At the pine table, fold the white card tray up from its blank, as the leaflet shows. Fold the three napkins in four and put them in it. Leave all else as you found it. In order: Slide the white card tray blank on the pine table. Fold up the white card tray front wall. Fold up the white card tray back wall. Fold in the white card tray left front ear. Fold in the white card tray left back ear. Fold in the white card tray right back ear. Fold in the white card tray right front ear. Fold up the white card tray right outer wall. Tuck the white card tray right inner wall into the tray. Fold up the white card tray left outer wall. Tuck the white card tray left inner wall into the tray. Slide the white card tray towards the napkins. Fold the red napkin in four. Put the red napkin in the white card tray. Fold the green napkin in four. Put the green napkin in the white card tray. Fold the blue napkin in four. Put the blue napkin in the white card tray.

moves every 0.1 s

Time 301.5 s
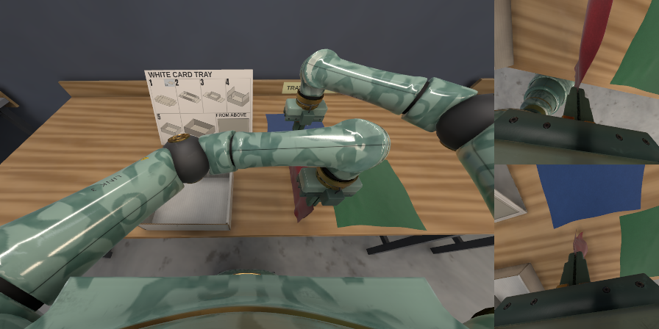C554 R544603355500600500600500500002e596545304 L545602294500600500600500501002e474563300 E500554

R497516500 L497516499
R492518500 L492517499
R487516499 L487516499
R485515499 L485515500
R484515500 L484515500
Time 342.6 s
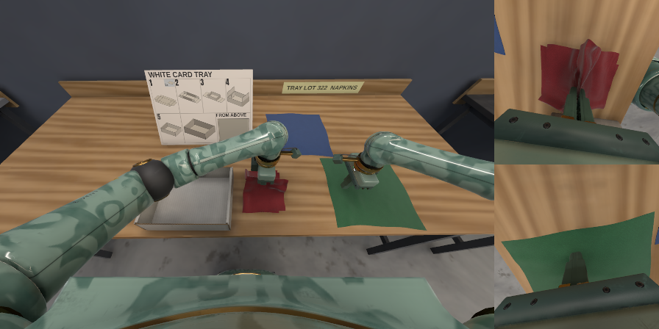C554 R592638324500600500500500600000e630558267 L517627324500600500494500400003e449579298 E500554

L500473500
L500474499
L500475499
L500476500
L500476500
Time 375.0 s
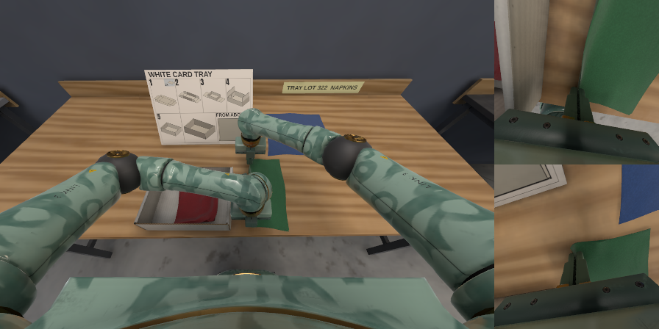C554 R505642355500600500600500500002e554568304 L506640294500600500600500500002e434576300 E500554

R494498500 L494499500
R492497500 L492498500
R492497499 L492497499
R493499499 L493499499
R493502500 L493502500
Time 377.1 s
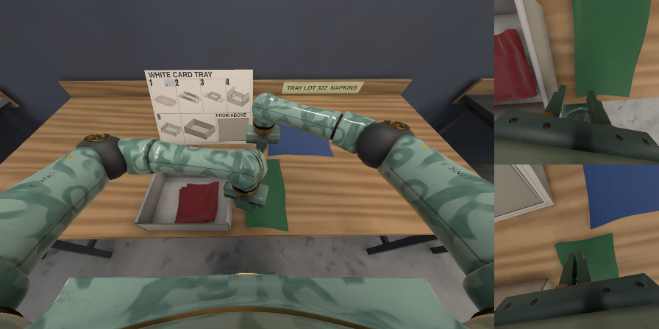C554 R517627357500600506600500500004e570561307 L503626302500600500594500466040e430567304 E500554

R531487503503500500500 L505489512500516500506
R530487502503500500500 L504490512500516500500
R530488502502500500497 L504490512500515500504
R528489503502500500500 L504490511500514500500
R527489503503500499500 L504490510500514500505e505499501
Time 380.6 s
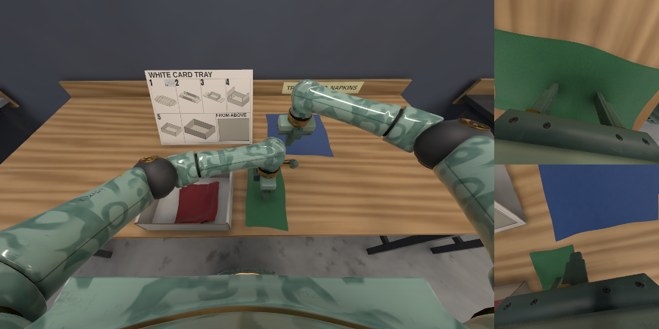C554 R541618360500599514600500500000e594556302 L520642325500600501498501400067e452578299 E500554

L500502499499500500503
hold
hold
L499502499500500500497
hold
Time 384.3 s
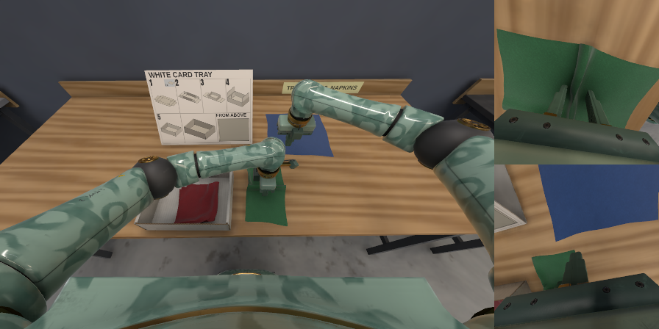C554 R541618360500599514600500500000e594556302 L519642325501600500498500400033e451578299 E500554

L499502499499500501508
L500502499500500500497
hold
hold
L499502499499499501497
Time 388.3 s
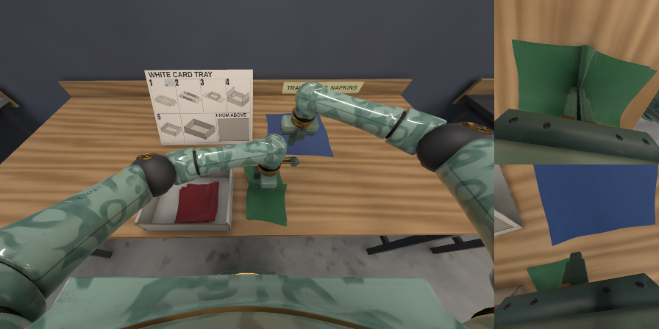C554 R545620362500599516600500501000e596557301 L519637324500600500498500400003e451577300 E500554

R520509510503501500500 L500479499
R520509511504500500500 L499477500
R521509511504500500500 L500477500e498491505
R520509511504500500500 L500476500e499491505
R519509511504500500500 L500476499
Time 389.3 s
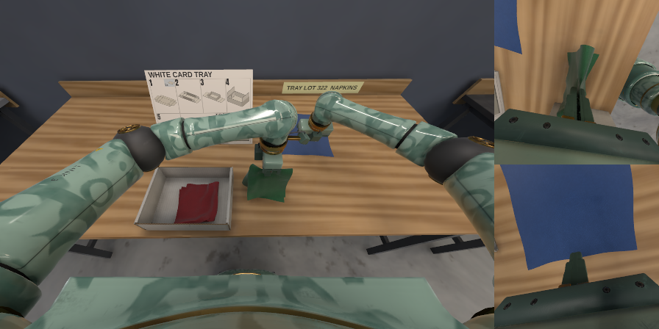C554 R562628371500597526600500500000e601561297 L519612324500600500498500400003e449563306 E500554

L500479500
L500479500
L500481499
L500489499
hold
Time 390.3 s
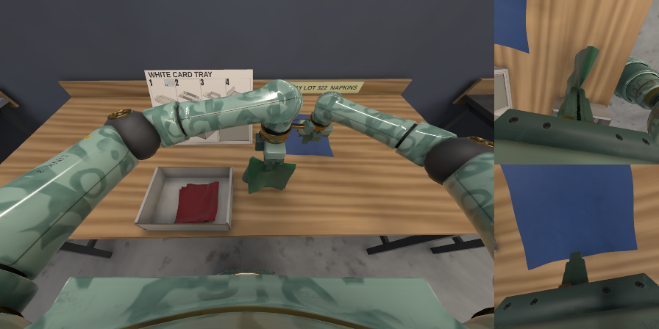C554 R562628371500597526600500500000e601561297 L519603324500600500498500400003e449556308 E500554

hold
hold
hold
hold
hold
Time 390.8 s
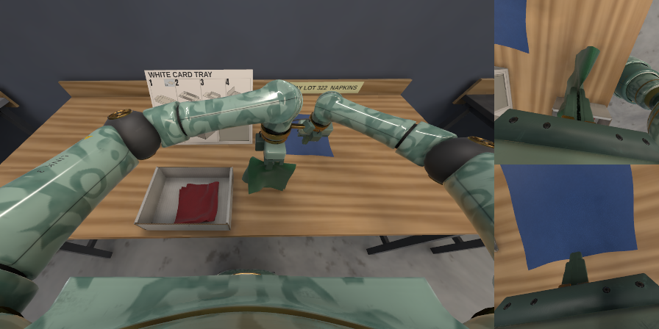C554 R562628371500597526600500500000e601561297 L519603324500600500498500400003e449556308 E500554

hold
L499498499500499500500
R500501500 L499490499500494500500
R500503500 L498481499500488500500
R500504499 L497477499500486500500
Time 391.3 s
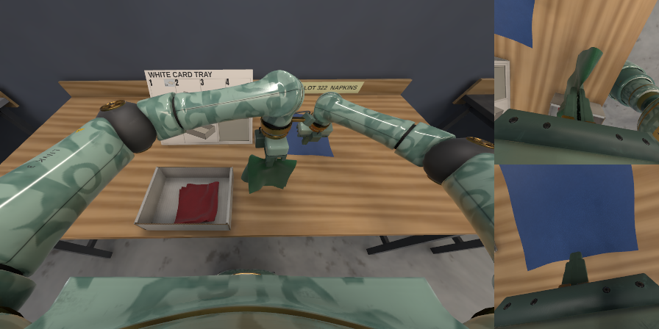C554 R562629371500597526600500500000e601562297 L519599324500600500508500400003e448552309 E500554

R500505499 L497477499500486500500
R500505499 L496478498500485500500
R500504499 L494481498500485500500e494484502
R500504500 L489487497500484500500e491488502
R500505500 L485493496500484500500e485490501
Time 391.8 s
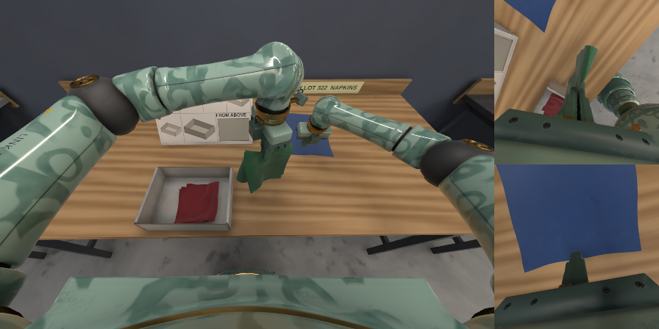C554 R562632371500597526600500500000e600563297 L515589323500600501539500408003e444542311 E500554

R500505500 L483496495499484500500e482492500
R500505499 L482498494499483500500
R500505499 L481499494500483501500
R500505500 L480499494500483501500
R500506500 L480499494500482500500
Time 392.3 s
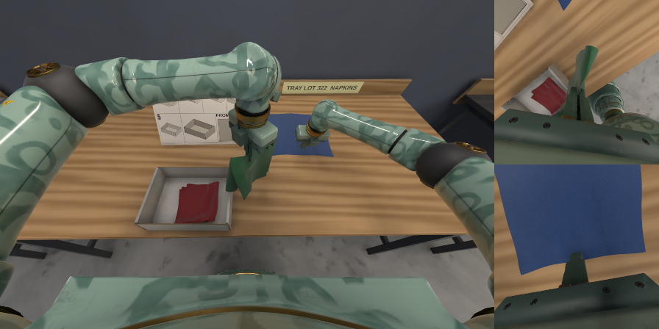C554 R562635371500597526600500500000e599565297 L504588320500600500567500425003e433538311 E500554

R499506499 L479499494500482500500
R499505499 L480499494499482500500
R500504500 L480498494499482500500
R500505500 L480499494500483501500
R500505499 L480499494500483501500e481496495
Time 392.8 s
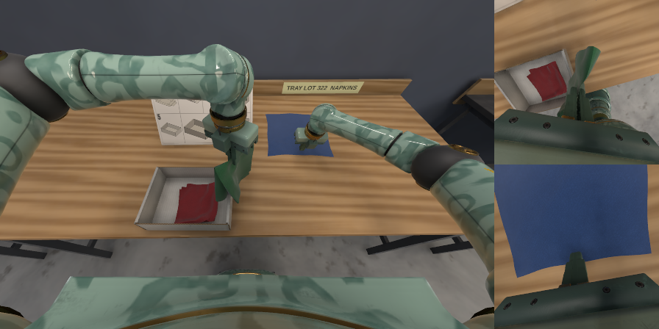C554 R562638371500597526600500501000e598566297 L493588317500600500588500452003e422533308 E500554

R500505499 L481499494500483500500
R500504500 L481499494500483500500
R500504500 L481500495500484500500
R500504499 L480503495499484500500
R500504499 L479507495499484501500
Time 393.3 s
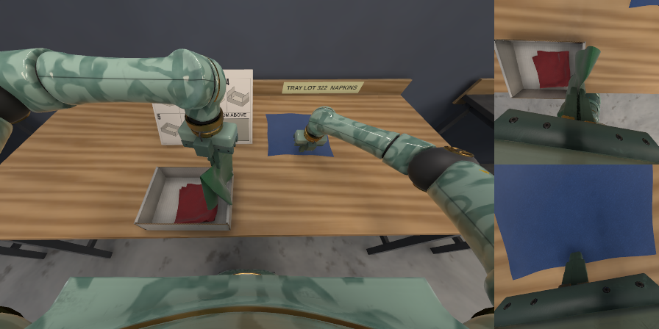C554 R562641371500597526600500501000e597568296 L482589314500600500599500483003e411531304 E500554

R500504500 L479511496500485501500
R500503500 L482517497500488500500
R500502500 L486521498500491500500
R500502499 L491527498500495500500
R500502499 L496529499
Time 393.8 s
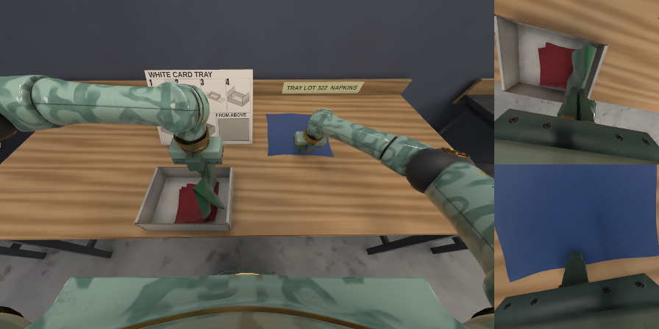C554 R562643371500597526600500501000e597568296 L474601313500600500600500500003e403536301 E500554

L498518499
L499505500
L500500500
hold
hold
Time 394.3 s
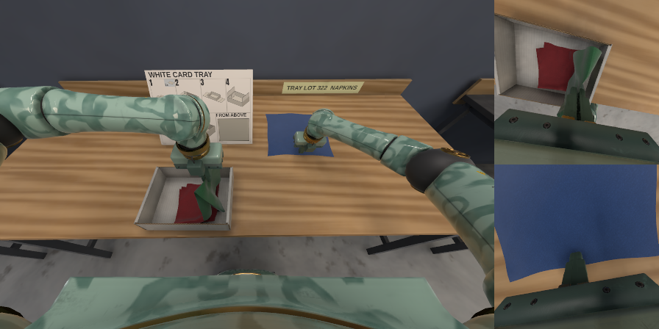C554 R562643371500597526600500501000e597569296 L474604313500600500600500500003e403540301 E500554

hold
hold
hold
hold
hold
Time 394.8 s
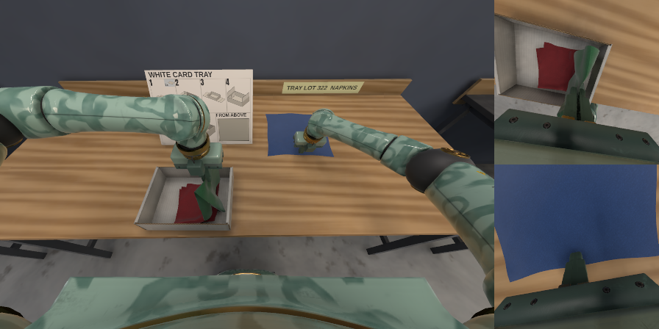C554 R562643371500597526600500501000e597569296 L474604313500600500600500500003e403540301 E500554

hold
hold
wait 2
L501506500e501508500
L501513500
L498515500
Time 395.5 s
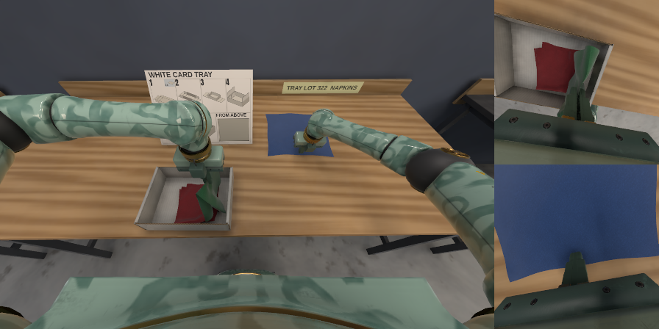C554 R562643371500597526600500501000e596569296 L474607313500600500600500500003e403543301 E500554

L495514499
L491513499
L488512499
L486510499
L485508500
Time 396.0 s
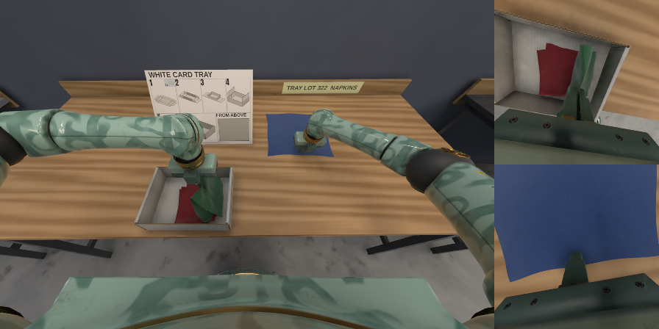C554 R562643371500597526600500501000e596569296 L469614313501600500600499500003e399547297 E500554

L485507500
L487505500
L492503499
L497501499500499501500
hold
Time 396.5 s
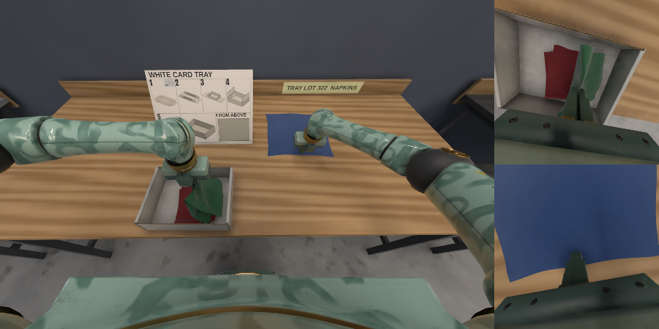C554 R562643371500597526600500501000e597569296 L464616313500600500600500501003e395548294 E500554

L501499500500500500500
hold
hold
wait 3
L494501500
L487503500
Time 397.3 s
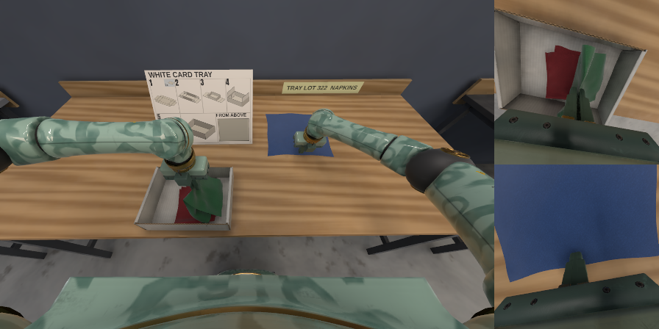C554 R562643371500597526600500501000e596569296 L462617313500600500600500500003e394548293 E500554

L484504500
L484504501
L485503501
L487502500
L492501500
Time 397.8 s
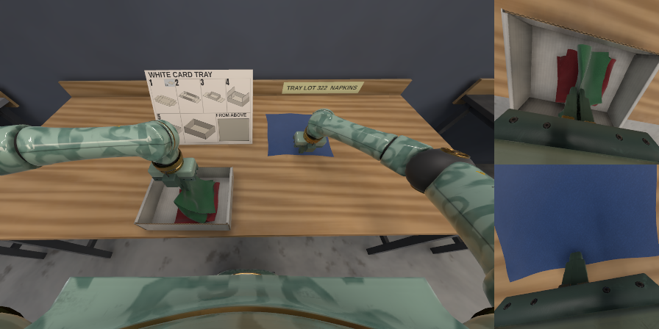C554 R562643371500597526600500501000e597569296 L454618314500600500600500500003e388549288 E500554

hold
L500500500
hold
hold
hold
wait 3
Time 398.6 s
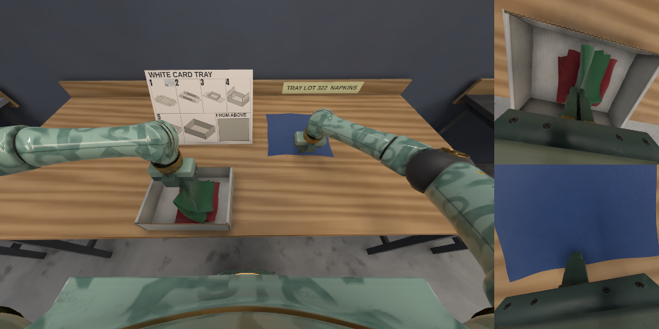C554 R562643371500597526600500501000e596569296 L454619314500600500600500500003e388549288 E500554

L496505500
L491511499
L489514499
L489515500
L489515500
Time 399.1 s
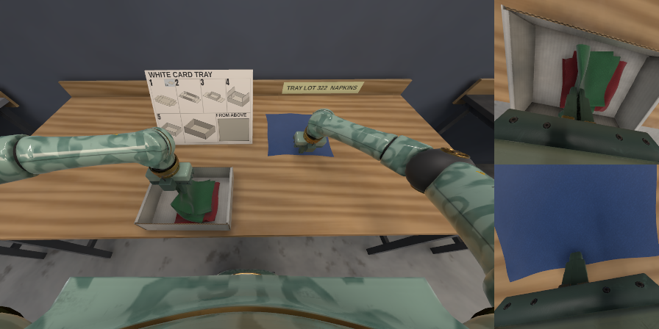C554 R562643371500597526600500501000e597569296 L450625314500600500600500500003e385552284 E500554

L488515499
L488516499
L488516499
L488515500
L489514500
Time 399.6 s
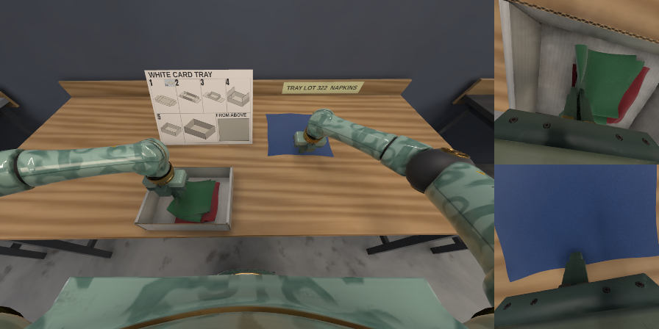C554 R562643371500597526600500501000e597569296 L443634314500600500600500500003e383556280 E500554

L489512500
L489511499
L493506499
L498502500
hold
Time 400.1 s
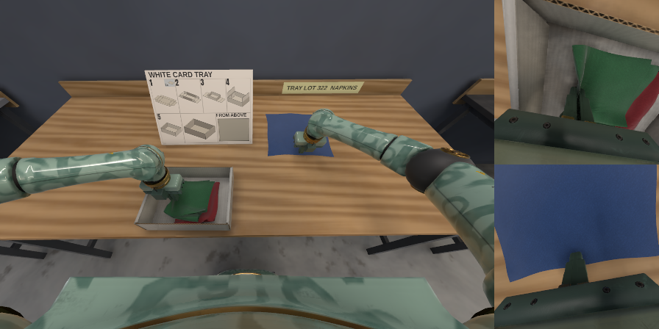C554 R562643371500597526600500501000e596569296 L439638314500600500600500500003e381557277 E500554

hold
hold
L497499500500500500511
L494499500
L493497499
L492495499
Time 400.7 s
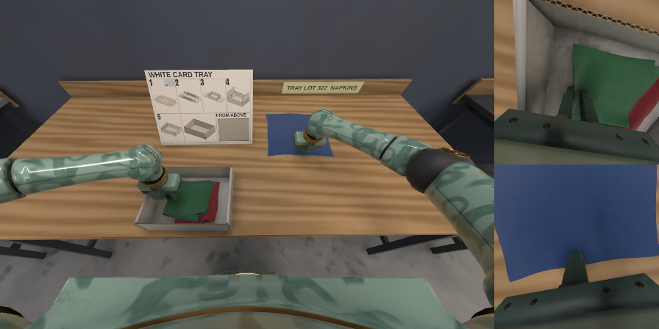C554 R562643371500597526600500501000e597569296 L437638314500600500600500500014e380556276 E500554

L491498500
L490502500
L490504500
L492505500
L495505500
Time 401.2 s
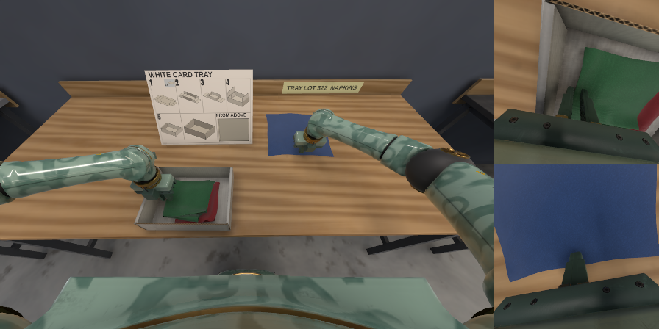C554 R562643371500597526600500501000e597569296 L431639314500600500600500500014e378556273 E500554

L496505499
hold
hold
hold
L501488500
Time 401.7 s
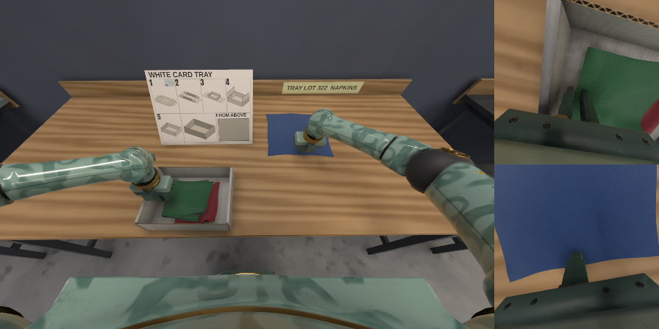C554 R562643371500597526600500501000e596569296 L430640313500600500600500500014e378556273 E500554

L502475499500500500504
L504469497
L505469495500500500504
L506469494
L507468494500500500503
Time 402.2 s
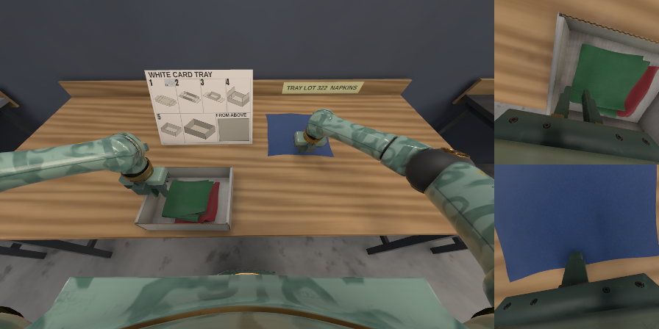C554 R562643371500597526600500501000e597569296 L432624312500600501600500500022e375550271 E500554

L507470494
L507474494
L504485496
L501495499
hold
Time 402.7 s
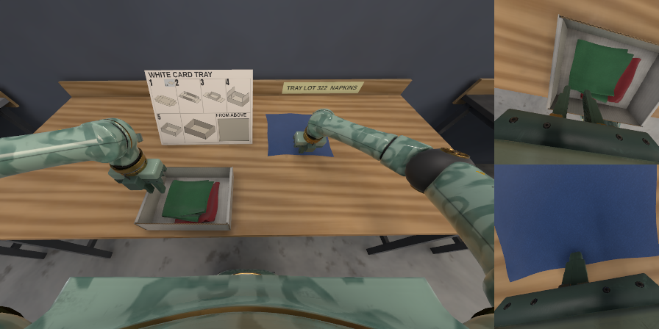C554 R562643371500597526600500501000e596569296 L435614309500600501600500500025e374546271 E500554

hold
R500501490 L511500501499500500497
R500501481 L521500503500500500496
R501501477 L525499504500500500497
R501501475e518497490 L526499503500500500496
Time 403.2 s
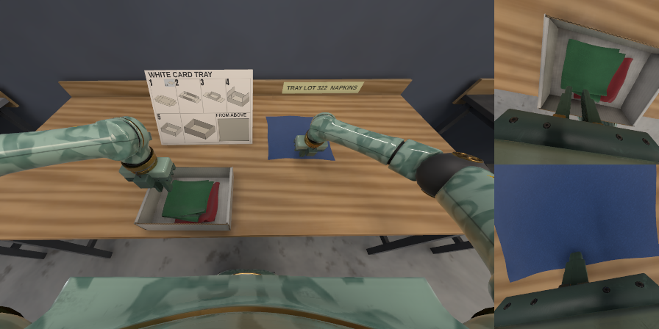C554 R562643365500597526600500501000e602569293 L442614311500600500600500500018e378546277 E500554

R500501474 L527499503500500500496
R500501473 L528499504500500500496
R501501472 L529499505500500500496
R501501473 L530499505500500500497
R500501473 L529499504
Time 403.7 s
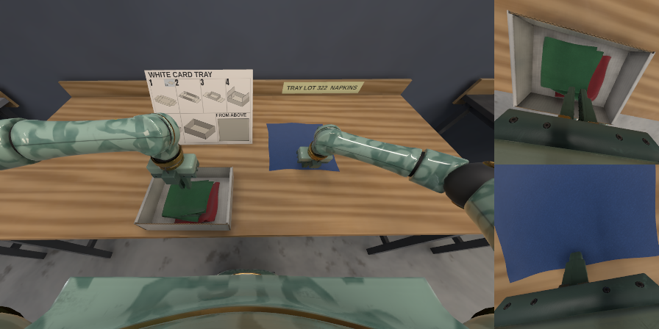C554 R562643351500596526600500501000e611568287 L458613313500600500600500500009e390547290 E500554

R500501473 L528499504501500499497
R500501473 L527499504
R500501475 L526498503500500500497
R500501476 L525499503
R501501479 L522499503
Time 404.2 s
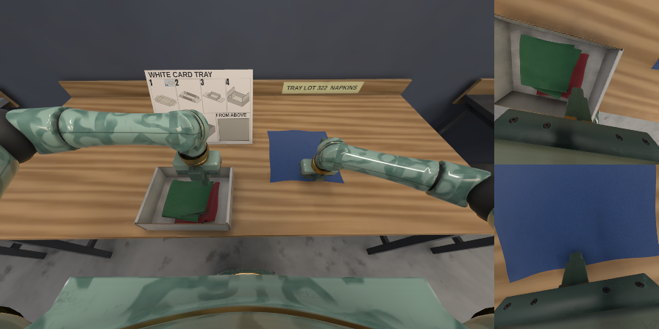C554 R562643337500597526600500501000e617567281 L473613315500600500600500501000e403547300 E500554

R500501487 L513499502
R500501495
L500500500
hold
R500501498 L502500499
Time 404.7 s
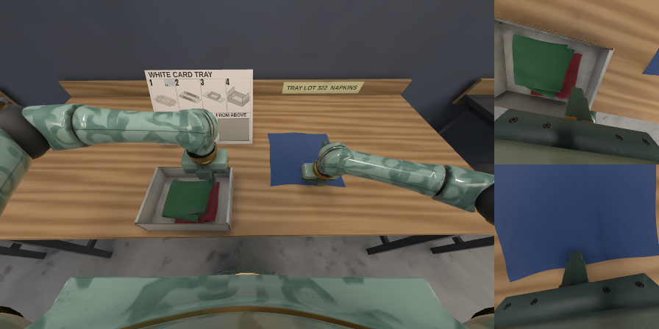C554 R562643334500597526600500501000e619567279 L476613316500600500600500501000e406547301 E500554

R500501490 L509501501
R501501481 L517503504
R501501476 L522503505
R500501475 L524503504
R500501474 L525504505
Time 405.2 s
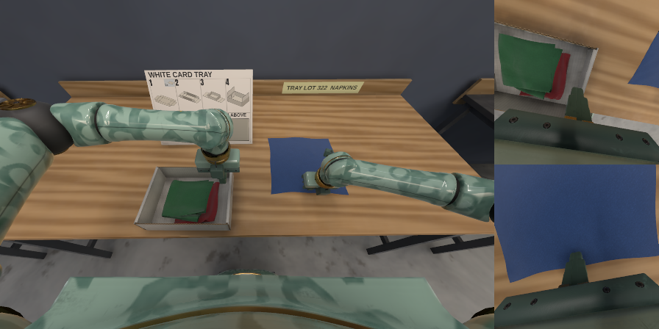C554 R562643324500597526600500501000e622567275 L485614318500600500600500500000e415549305 E500554

R500501473e508497491 L525504506
R501501471 L526504505
R500502471 L527504505
R500502471 L526503505
R500502472 L525503506
